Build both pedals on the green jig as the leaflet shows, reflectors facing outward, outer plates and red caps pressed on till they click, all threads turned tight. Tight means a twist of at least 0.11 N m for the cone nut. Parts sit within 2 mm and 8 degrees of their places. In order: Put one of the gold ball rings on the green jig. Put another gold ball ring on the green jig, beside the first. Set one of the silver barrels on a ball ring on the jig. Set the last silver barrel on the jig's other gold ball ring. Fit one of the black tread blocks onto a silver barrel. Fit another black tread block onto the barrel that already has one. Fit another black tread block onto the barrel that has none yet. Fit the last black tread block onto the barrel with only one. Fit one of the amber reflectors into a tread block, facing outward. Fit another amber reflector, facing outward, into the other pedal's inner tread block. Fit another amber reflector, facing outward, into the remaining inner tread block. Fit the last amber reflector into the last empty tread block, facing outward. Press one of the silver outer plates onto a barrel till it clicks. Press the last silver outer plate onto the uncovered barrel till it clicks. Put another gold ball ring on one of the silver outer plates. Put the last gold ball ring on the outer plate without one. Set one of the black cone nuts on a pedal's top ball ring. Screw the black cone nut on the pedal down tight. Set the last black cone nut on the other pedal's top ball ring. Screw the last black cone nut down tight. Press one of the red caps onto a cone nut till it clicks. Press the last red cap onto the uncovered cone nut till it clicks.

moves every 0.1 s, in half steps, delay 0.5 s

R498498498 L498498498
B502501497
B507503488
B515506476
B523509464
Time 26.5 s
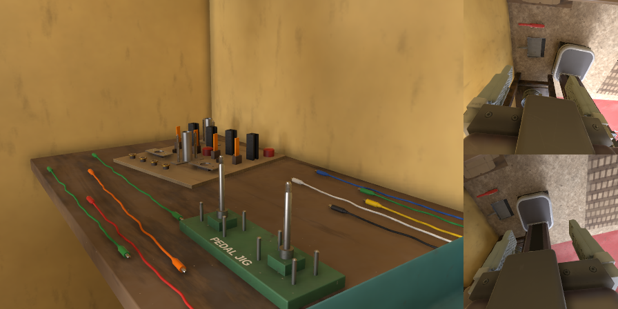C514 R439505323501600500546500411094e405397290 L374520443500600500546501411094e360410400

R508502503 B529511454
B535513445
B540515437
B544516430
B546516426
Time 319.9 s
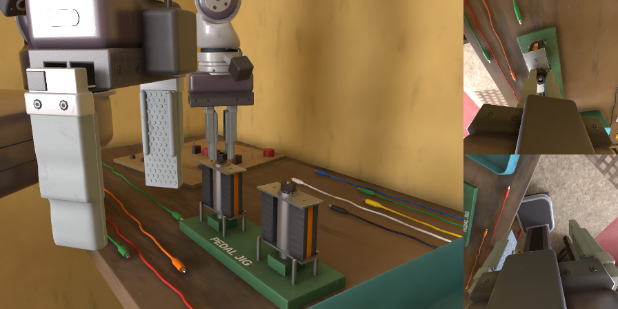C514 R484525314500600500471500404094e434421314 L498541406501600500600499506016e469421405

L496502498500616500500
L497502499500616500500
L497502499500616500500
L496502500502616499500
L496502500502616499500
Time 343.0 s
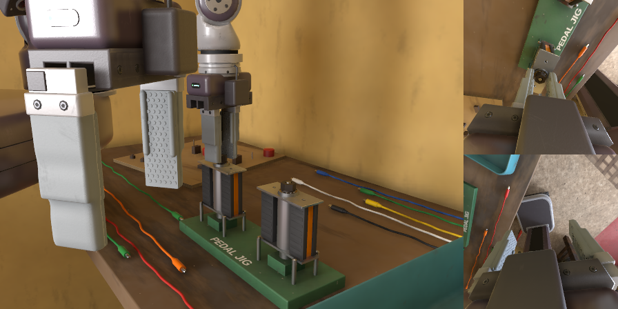C514 R484525314500600500471500404094e434421314 L498542406501600500438500421025e470421405

L499500498498390501500
L497500499500390500500
L498498501500388500500
L498498501499388498500
L497498499500390500500
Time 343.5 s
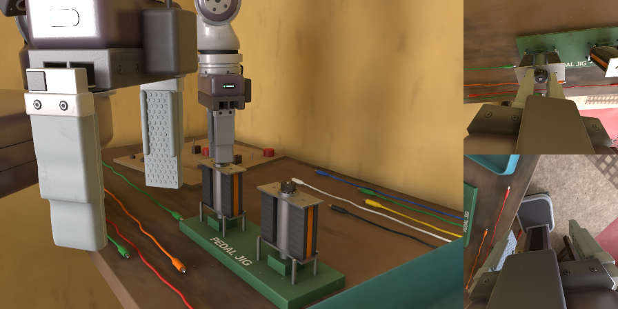C514 R484525314500600500471500404094e434421314 L498542406501600501539500408025e470421405

L499498498500388500500
L500500500500388500500
L498500501500406500500
L497498499500444500500
L499498498500472500475
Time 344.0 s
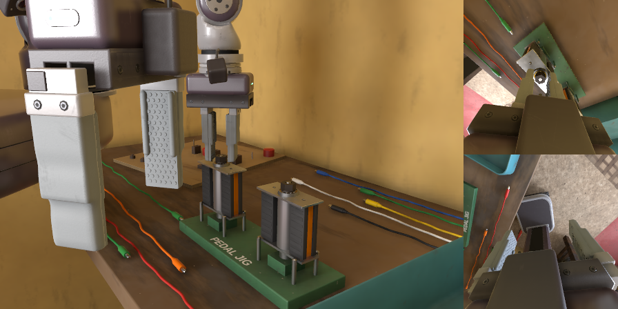C514 R484525314500600500471500404094e434421314 L498542406501600500599499489025e470421406

hold
hold
hold
L497498499502526499500
L498498501502570499500
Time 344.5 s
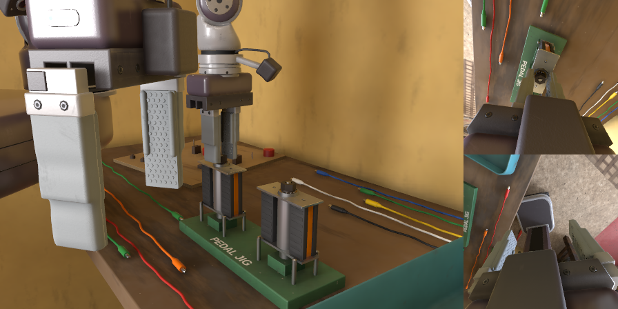C514 R484525314500600500471500404094e434421314 L498542406500600500571500570025e470421406

L498498501500598500500
L500498500500608500500
L499498498500608500500
L499498498500608500500
L497498499500610500500
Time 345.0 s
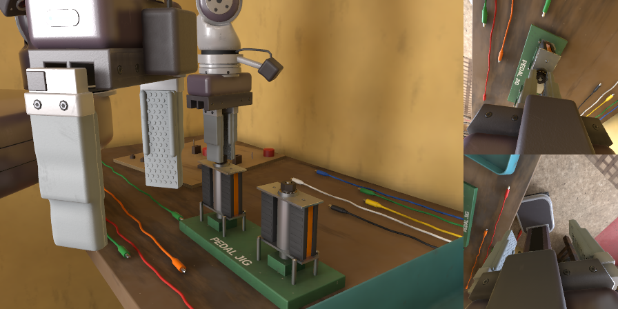C514 R484525314500600500471500404094e434421314 L498542406500600500574499568016e470421405

L497498499500610500500
L497498499500608500500
L497498499500608500500
L497498499500608500500
L497498499500608500500
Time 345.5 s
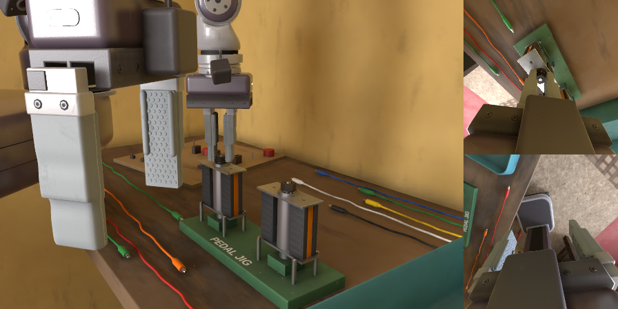C514 R484525314500600500471500404094e434421314 L498542406501600500597499475016e470421405

L497498499500608500500
L497498499500608500500
L497498499500608500500
L497498499500610500500
L497498499500610500500
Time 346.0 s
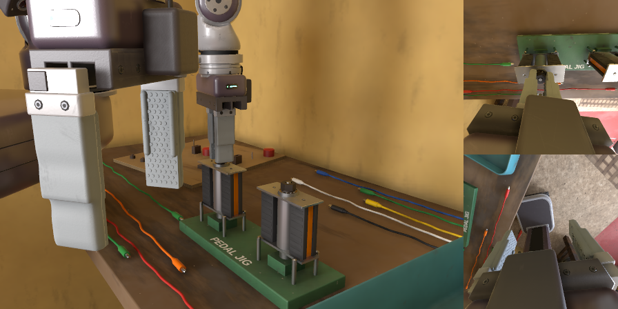C514 R484525314500600500471500404094e434421314 L498542406501600500526500404016e470421405

L497498499500610500500
L497498499500608500500
L497500499500608500500
L498500501502610499500
L498500501502612499500
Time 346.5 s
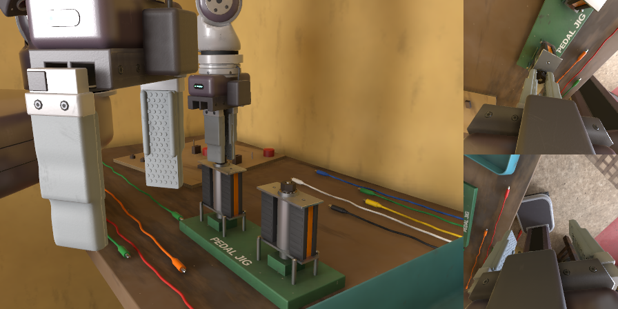C514 R484525314500600500471500404094e434421314 L498542406501600500431500428016e470421405

L497500499500586500500
L497498499500542500500
hold
hold
hold
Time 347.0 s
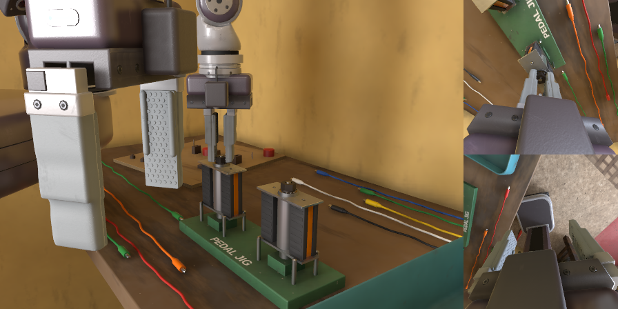C514 R484525314500600500471500404094e434421314 L498542406500600500403500523017e470421405

hold
L497498499500502500512
hold
L500498500
hold
hold
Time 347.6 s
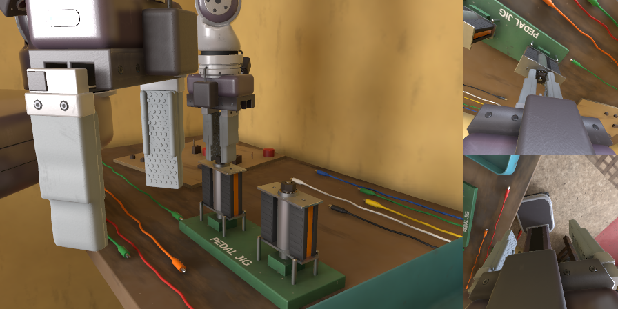C514 R484525314500600500471500404094e434421314 L498542406501600501419500558018e470421405

hold
hold
hold
L497500502
hold
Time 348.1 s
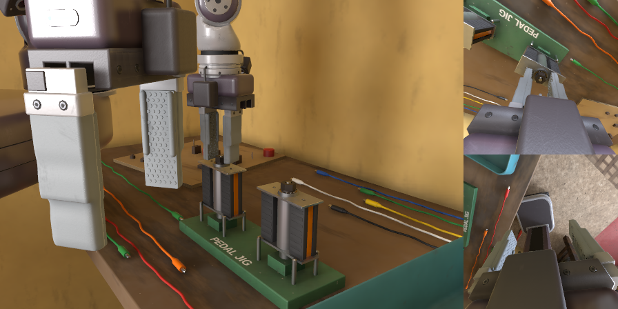C514 R484525314500600500471500404094e434421314 L498542406500600501419500559030e470421405

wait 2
L499482498
L502464503500496500500
L516452525499482498500
L531450554499468498517
L542468578501454497500
L546490592502446496500
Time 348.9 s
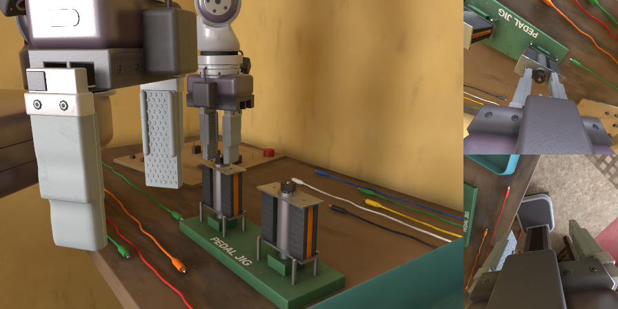C514 R484525314500600500471500404094e434421314 L497542406500600501419500559030e470421405

L543504598502442496500
L538512601502440496500
L533516605502440496500
L528518605504438495500
L524520606503436493500
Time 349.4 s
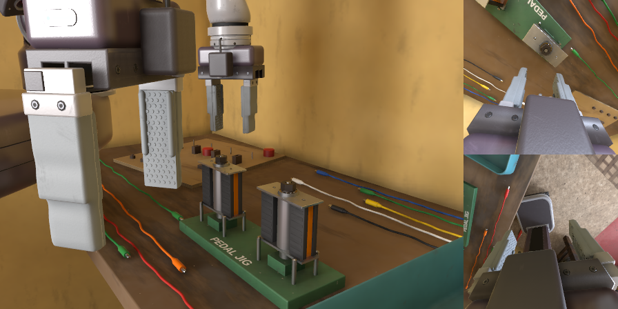C514 R484525314501600500471500404094e434421314 L503532417502600500408502539047e464417410

L522520607502436492500
L519522606500434493500
L518522607500432493500
L517522605500430493500
L517522605499428491500
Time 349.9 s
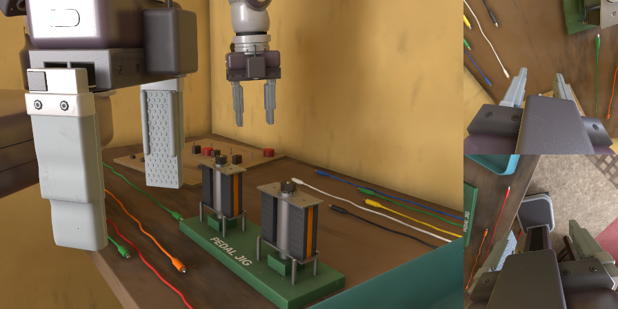C514 R484525314501600500471500404094e434421314 L514535445505600502401505484047e474423423

L515522604499428491500
L517522605496426490500
L515524606495424489500
L515526606495422489500
L515526604495422489500
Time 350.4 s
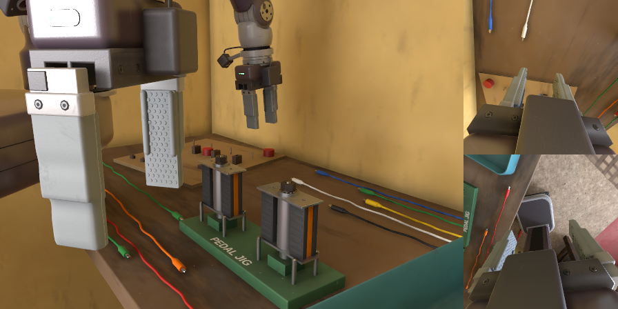C514 R484525314501600500471500404094e434421314 L519541474509599505431510428047e480433440

L515530604495422489500
L516536596494426487500
L514544586494434487500
L508544554497458492500
L502536522501482494500
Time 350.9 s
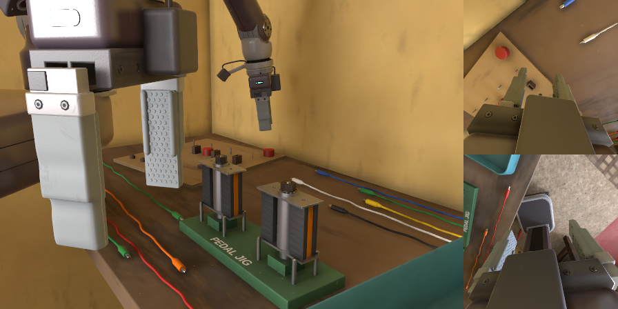C514 R484525314501600500471500404094e433421314 L524547503513599507495508400047e482447456

L500518504502494496500
L499504498502498499500
hold
hold
Re491512501 L500512500
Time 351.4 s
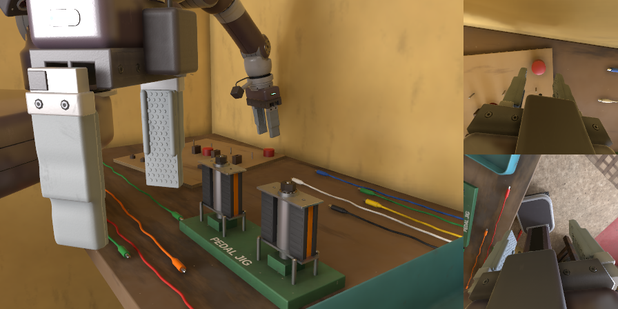C514 R484525314501600500471500404094e433421314 L527558526516598510553500415047e484470469

L501524502
L500532500
L499534498502500499500
L499532498
L499520498
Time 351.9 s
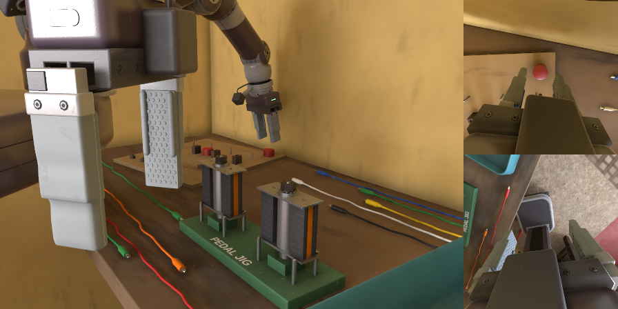C514 R484525314500600500471500404094e434421314 L528560527517598511555500417047e484472469

L498510497
hold
hold
L499496498500500500460
L499496498500500500460
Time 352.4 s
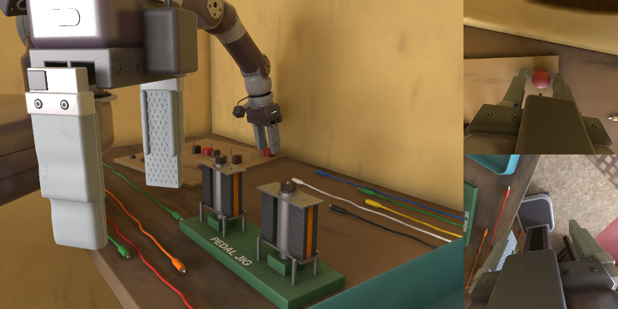C514 R484525314500600500471500404094e432422314 L528569527518598512555500417047e485479470

L499498498500500500461
hold
hold
hold
hold
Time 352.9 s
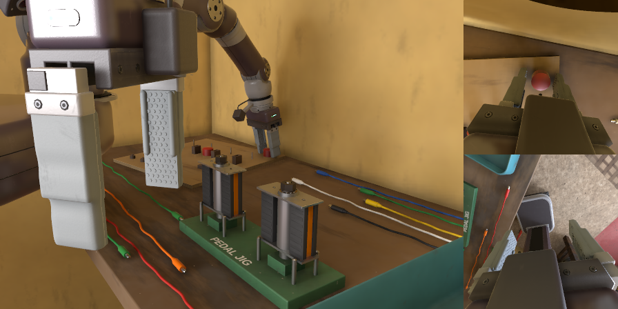C514 R484525314500600500471500404094e432422314 L528571527518598512555500417047e485480470

hold
L499496498
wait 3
L498480497
L496462490500502500500
L495452458501512502500
L495448425500522504500
L493452403499528506500
L491462392496530505500
L492470389496530505500
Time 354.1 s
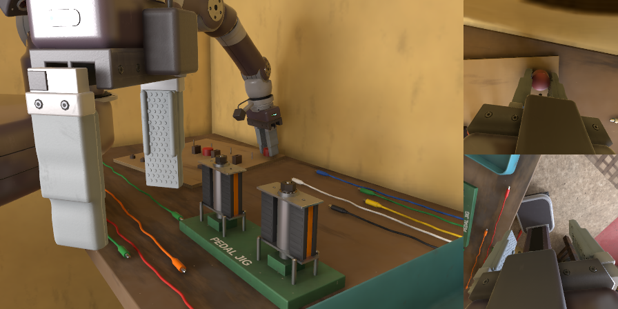C514 R484525314500600500471500404094e432422314 L528569527518598512555500417030e485479470

L492474389498532504500
L493474391498532504500
L492474389498532504500
L492474389498532504500
L492476389497532502500
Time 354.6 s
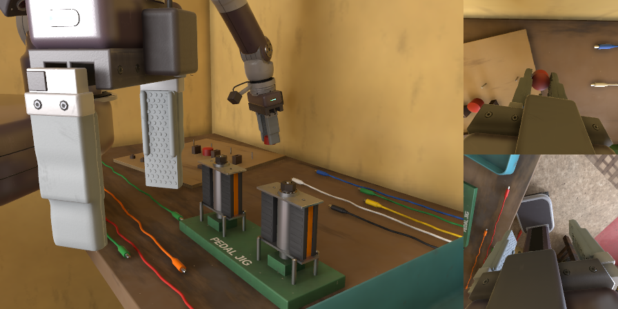C514 R484525314500600499471500404094e432422314 L527557507517598509538502407030e484457460

L492476389497534502500
L492476389497534502500
L493474387497532502500
L493474387497532502500
L494474388496532500500
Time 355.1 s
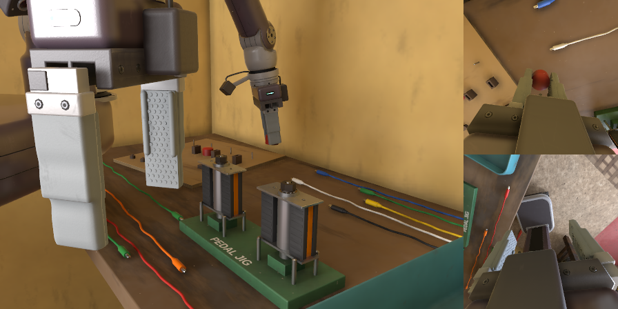C514 R484525314500600499471500404094e432422314 L526551478516599504509503400030e483442444

L492474389496532500500
L492476389497534499500
L492476389497534499500
L493474387496532500500
L494474388494532499500
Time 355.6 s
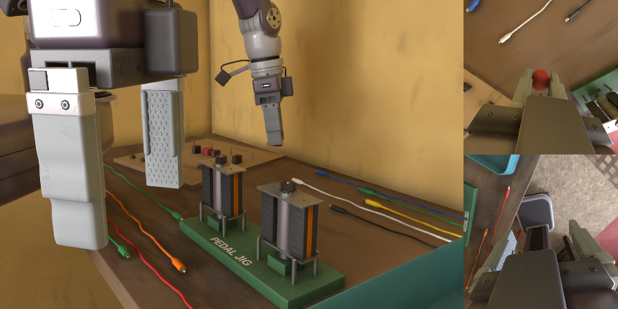C514 R484525314500600499471500404094e432422314 L524544447515599498478502402030e481432428

L494474388496534498500
L494474388496534498500
L494476388494532499500
L492482389494532499500
L493492391495532496500
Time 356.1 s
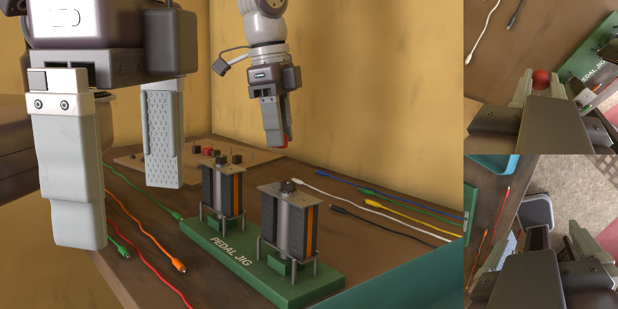C514 R484525314500600499471500404094e432422314 L523538417514599493450501413030e476425413

L493504398495530496500
L495518432496520498500
L499524468497510499500
L500516488
hold
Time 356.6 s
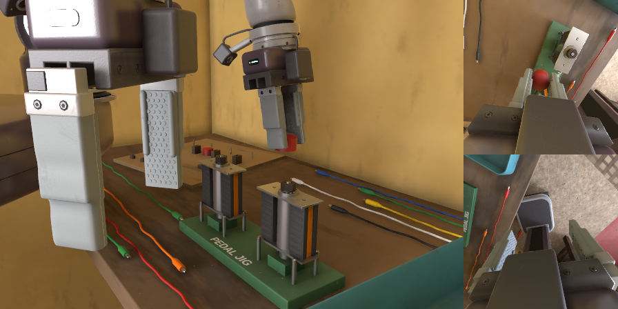C514 R484525314500600499471500404094e432422314 L521532387513598487426501432030e471422401

hold
hold
L498502501497500502500
L498504501496500505500
L499508503494500509500
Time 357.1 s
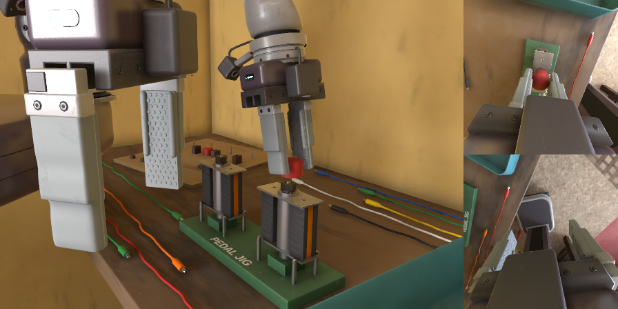C514 R484525313500600500471500404094e432422314 L521537372512598484417501445030e474425394

L499512503491500513500
L499514503490500514500
L499512503490500511500
L499510503493500507500
L498506501
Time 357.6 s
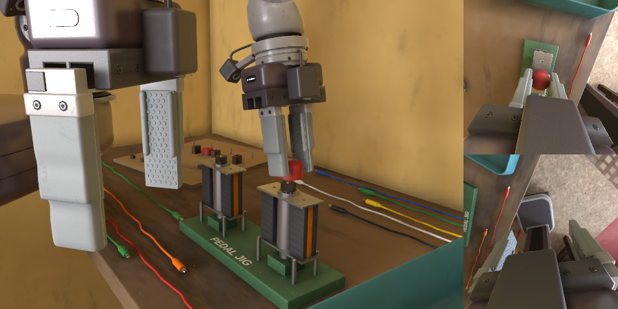C514 R484525314500600500471500404094e432422314 L521537372509598481417497445030e475426395

L497504499
L496502498500500500500
L494500499
L494500499
hold
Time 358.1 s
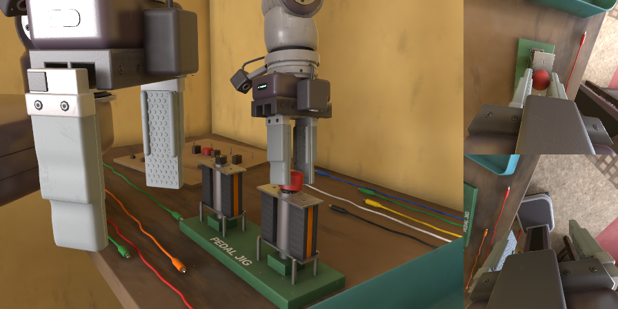C514 R484525314500600500471500404094e432422314 L521541373499596473417485446030e481430396

L496498498502500499500
L497498499504500495500
L497498499506500491500
L496500500507500489500
L496500500507500489500
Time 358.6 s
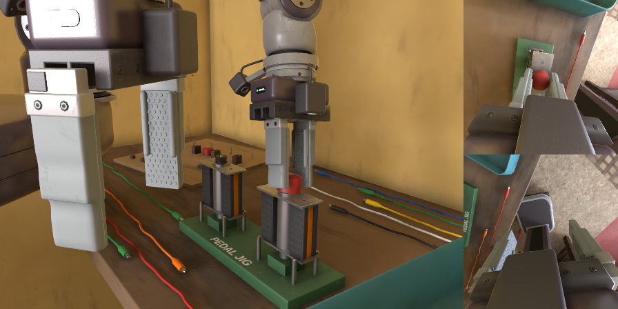C514 R484525314500600500471500404094e432422314 L520542372499596473417484446030e482430396

L497500499507500489500
L497500499506500491500
L498504501504500495500
L498508501
L498512501
